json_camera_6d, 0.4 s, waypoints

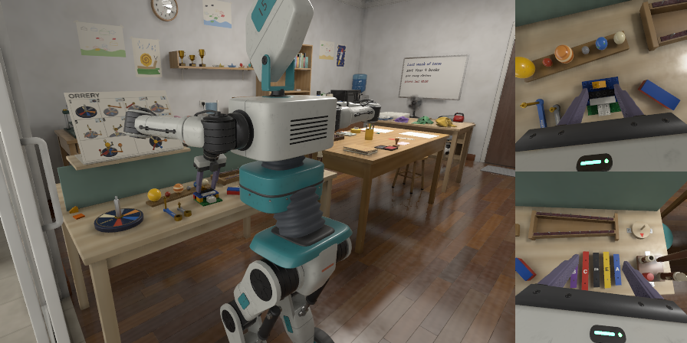R 130 -124 1502, -26 70 67, 85 -16 51, 106. L -229 72 1292, -22 80 56, 79 -19 58, 63. Base. Camera 517, 0 -95 -30
{"right": {"position": [0.130, -0.124, 1.502], "rotation": [-0.461, -0.697, 0.549, 0.847, -0.162, 0.505], "gripper": 0.106}, "left": {"position": [-0.229, 0.072, 1.292], "rotation": [-0.567, -0.576, 0.589, 0.793, -0.188, 0.580], "gripper": 0.063}, "base": [0.000, 0.000, 0.000]}

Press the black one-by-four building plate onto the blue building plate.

{"right": {"position": [0.130, -0.123, 1.502], "rotation": [-0.461, -0.697, 0.549, 0.848, -0.162, 0.505], "gripper": 0.106}, "left": {"position": [-0.228, 0.079, 1.293], "rotation": [-0.566, -0.577, 0.588, 0.793, -0.187, 0.580], "gripper": 0.053}, "base": [0.000, 0.000, 0.000]}
